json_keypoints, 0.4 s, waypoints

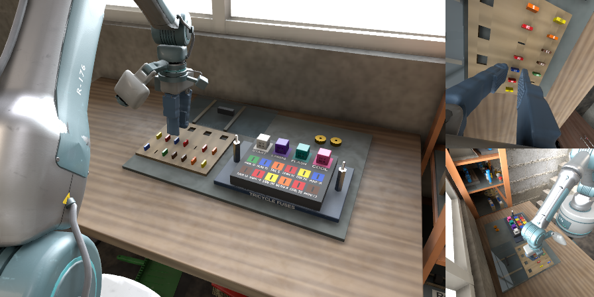R 577 205 62, -18 0 -98, -98 1 18, 23. Base. Camera -29 -254 559, 71 38 -60, 44 -89 -4
{"arm": {"points": [598.4, 205.5, 179.7, 598.3, 205.0, 57.7, 555.6, 205.4, 65.5]}, "base": [0.0, 0.0, 0.000]}

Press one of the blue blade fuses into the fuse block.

{"arm": {"points": [598.1, 206.5, 171.6, 596.6, 206.9, 49.6, 554.0, 207.2, 57.9]}, "base": [0.1, -0.1, 0.000]}
